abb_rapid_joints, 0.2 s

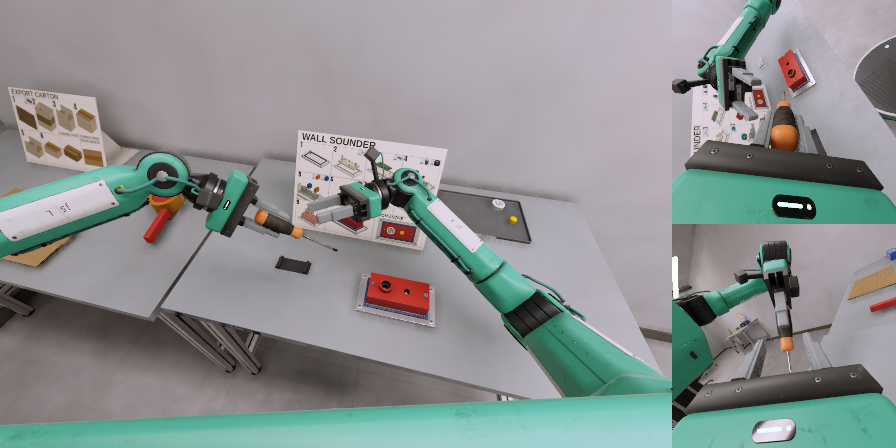R joints 38 23 -41 93 -53 71 -49, 527 19 269, -35 94 2, 86 33 -39, 55. L joints 75 57 -79 119 -70 49 -98, 497 100 268, 0 -77 -64, -51 55 -66, 29. Torso joints 741. Base. Head -2 49. Camera 134 -2 679, 66 -3 -75, -4 -100 0
T_ROB_R: MoveAbsJ [38.5,23.4,-40.6,92.8,-53.1,70.6,-48.9], vmax, fine, tool0;
T_ROB_R: g_MoveTo 55.5;
T_ROB_L: MoveAbsJ [74.9,56.9,-79.5,119.2,-69.5,49.2,-98.5], vmax, fine, tool0;
T_ROB_L: g_MoveTo 28.8;
Set_torso [741.0];
Set_base [0.0,0.0,0.0];
Set_head [-2.3,48.6];

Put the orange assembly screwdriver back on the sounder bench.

T_ROB_R: MoveAbsJ [38.4,22.0,-41.8,93.8,-54.8,68.7,-48.4], vmax, fine, tool0;
T_ROB_R: g_MoveTo 50.5;
T_ROB_L: MoveAbsJ [74.9,56.9,-79.4,119.2,-69.5,49.2,-98.6], vmax, fine, tool0;
T_ROB_L: g_MoveTo 0.0;
Set_base [0.0,0.1,0.0];
Set_head [-2.4,48.6];
